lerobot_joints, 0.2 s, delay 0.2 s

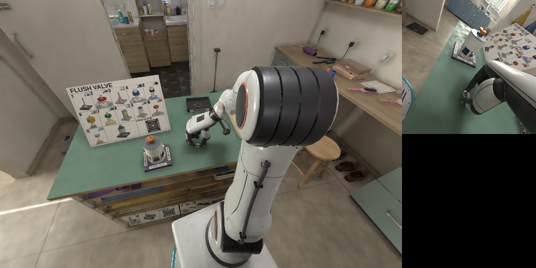R joints 24 6 125 27 68 -137, 475 -35 21, 1 1 -100, 42 91 1, 8, tips 21 45 176, 22 86 178, 9 62 96, -14 58 86, -30 58 77. Torso joints 462. Camera 14 127 647, 62 -24 -75, -37 -93 0
{"j1.pos": 24.0, "j2.pos": 5.8, "j3.pos": 125.1, "j4.pos": 27.4, "j5.pos": 68.1, "j6.pos": -136.5, "grip.pos": 6, "thumb_x.pos": 21.5, "thumb_y.pos": 44.6, "thumb_z.pos": 176.3, "index_x.pos": 22.4, "index_y.pos": 86.2, "index_z.pos": 177.9, "middle_x.pos": 9.3, "middle_y.pos": 61.8, "middle_z.pos": 96.1, "ring_x.pos": -13.6, "ring_y.pos": 57.5, "ring_z.pos": 85.5, "little_x.pos": -30.0, "little_y.pos": 57.7, "little_z.pos": 77.1, "t1.pos": 462.4}

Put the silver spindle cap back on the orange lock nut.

{"j1.pos": 23.9, "j2.pos": 4.0, "j3.pos": 124.4, "j4.pos": 25.9, "j5.pos": 70.3, "j6.pos": -135.2, "grip.pos": 0, "thumb_x.pos": 22.4, "thumb_y.pos": 55.2, "thumb_z.pos": 173.4, "index_x.pos": 23.9, "index_y.pos": 77.7, "index_z.pos": 174.7, "middle_x.pos": 9.4, "middle_y.pos": 62.9, "middle_z.pos": 90.1, "ring_x.pos": -14.6, "ring_y.pos": 58.6, "ring_z.pos": 81.4, "little_x.pos": -30.3, "little_y.pos": 59.3, "little_z.pos": 72.5, "t1.pos": 462.4}
